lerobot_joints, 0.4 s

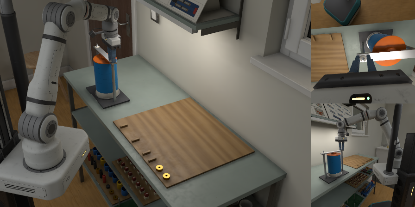R joints -81 26 87 0 67 36, 149 558 253, 0 1 -100, -70 71 0, 21. Torso joints 531. Base. Camera 764 -1030 1099, -20 81 -54, 97 25 0
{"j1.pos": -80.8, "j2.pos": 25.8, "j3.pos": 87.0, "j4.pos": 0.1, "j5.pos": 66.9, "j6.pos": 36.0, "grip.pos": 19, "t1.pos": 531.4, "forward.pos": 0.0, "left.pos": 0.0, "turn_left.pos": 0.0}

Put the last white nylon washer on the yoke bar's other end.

{"j1.pos": -80.9, "j2.pos": 25.9, "j3.pos": 86.9, "j4.pos": 0.1, "j5.pos": 66.9, "j6.pos": 36.0, "grip.pos": 33, "t1.pos": 531.4, "forward.pos": 0.0, "left.pos": 0.0, "turn_left.pos": 0.0}
